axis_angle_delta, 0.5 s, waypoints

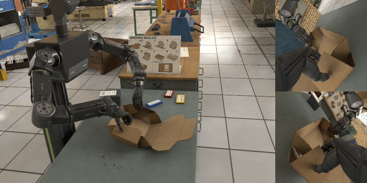R 434 -109 122, 24 0 -97, -7 100 -1, 44, tips 12 10 105, 17 67 105, 4 68 105, -11 68 103, -23 70 92. L 425 124 123, 24 1 -97, -1 100 1, 45, tips 12 -11 105, 18 -68 105, 4 -68 105, -11 -68 102, -23 -70 92. Base. Camera 1020 -1177 900, -38 82 -43, 92 39 -6

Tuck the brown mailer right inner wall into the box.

right position: -0.1 -0.1 -0.8; rotation: 0.01 0.99 -0.16 10.4; gripper: 5.7; thumb: 0.0 -0.6 0.0; index: 0.0 0.7 0.0; middle: 0.0 0.7 0.0; ring: 0.0 0.6 0.0; little: 0.0 0.6 0.0
left position: -0.6 0.0 -0.8; rotation: -0.06 0.93 0.36 11.1; gripper: 5.6; thumb: 0.0 0.6 0.0; index: 0.0 -0.6 0.0; middle: 0.0 -0.6 0.0; ring: 0.0 -0.7 0.0; little: 0.0 -0.6 0.0
base: 0.0 0.0 0.0
